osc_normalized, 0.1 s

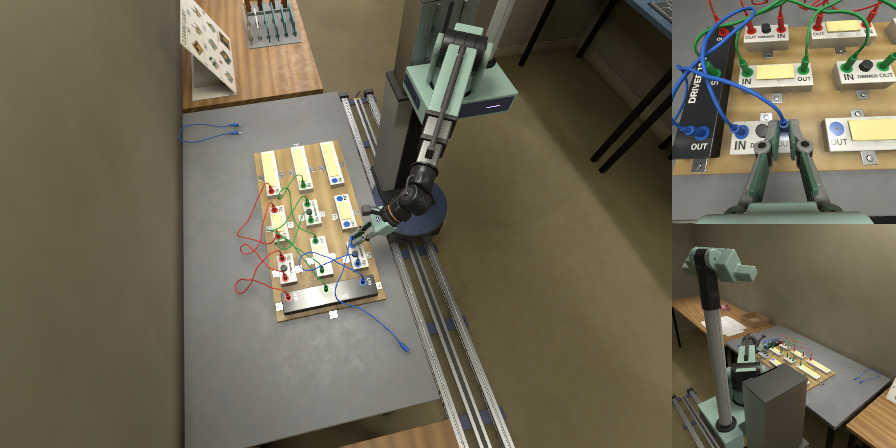R 529 -475 80, 0 -71 -70, -100 1 0, 11. Base. Camera 1062 -665 1096, -50 12 -86, 22 98 0

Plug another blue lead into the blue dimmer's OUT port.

[0.000, -0.001, -0.007, 0.000, 0.000, 0.000, 1.00, 0.000, 0.000, 0.000]
